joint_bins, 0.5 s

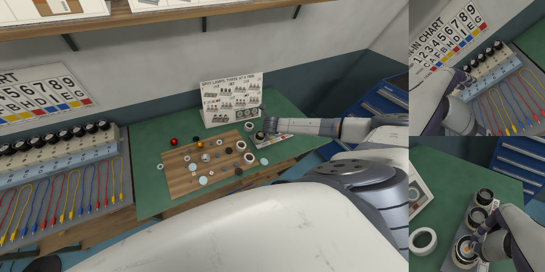R joints 28 77 -67 103 24 -69 151, 437 -537 107, 36 2 -93, -5 -100 -4, 0, tips 15 40 124, 16 53 126, 6 44 67, -10 41 60, -21 40 54. L joints -13 64 43 122 71 -90 13, 412 470 400, 0 0 -100, -100 0 0, 96, tips 15 12 123, 21 -106 124, 4 -106 125, -13 -107 122, -28 -104 102. Torso joints 844. Base. Head -22 55. Camera 117 -27 745, 53 -21 -82, -37 -93 0

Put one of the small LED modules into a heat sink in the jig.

123 116 130 113 132 130 150 10 128 123 128 127 133 128 128 129 131 128 126 131 129 126 130 128 128 128 128 128 128 128 255 128 128 128 128 128 128 128 128 128 128 128 128 128 128 128 128 128 128 128 128 128
